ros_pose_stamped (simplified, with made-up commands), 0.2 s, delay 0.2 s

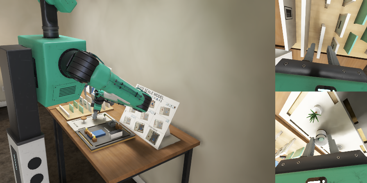R 385 167 57, -5 36 -93, -59 -76 -26, 36. L 508 452 110, 0 -1 -100, -99 13 0, 34. Base. Camera -410 -1091 757, 65 68 -33, 73 -68 3
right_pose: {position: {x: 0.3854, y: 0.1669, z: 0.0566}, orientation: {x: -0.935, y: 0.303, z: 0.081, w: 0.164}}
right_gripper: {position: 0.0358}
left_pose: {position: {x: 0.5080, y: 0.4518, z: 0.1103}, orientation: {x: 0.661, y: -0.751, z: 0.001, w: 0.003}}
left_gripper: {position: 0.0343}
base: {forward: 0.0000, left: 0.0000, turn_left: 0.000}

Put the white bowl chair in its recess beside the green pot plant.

right_pose: {position: {x: 0.3842, y: 0.1651, z: 0.0509}, orientation: {x: -0.935, y: 0.303, z: 0.081, w: 0.164}}
right_gripper: {position: 0.0000}
left_pose: {position: {x: 0.5081, y: 0.4520, z: 0.1104}, orientation: {x: 0.661, y: -0.751, z: 0.001, w: 0.003}}
